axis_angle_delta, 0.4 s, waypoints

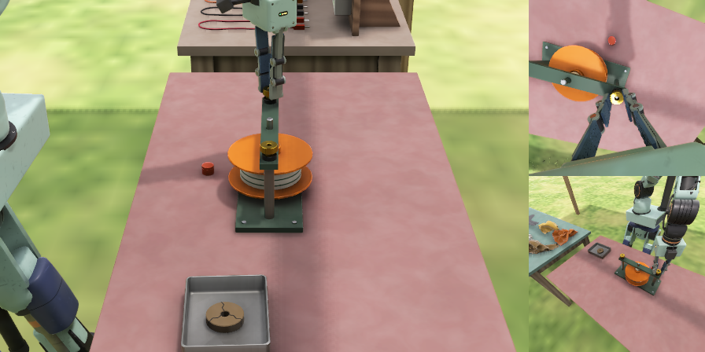R 461 365 164, 1 1 -100, -58 82 0, 26. Base. Camera 570 -1074 805, -7 86 -50, 100 8 -1

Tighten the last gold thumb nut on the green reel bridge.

position: -0.1 0.0 0.0; rotation: 0.00 0.01 1.00 23.3; gripper: 3.8
base: 0.0 0.0 0.0
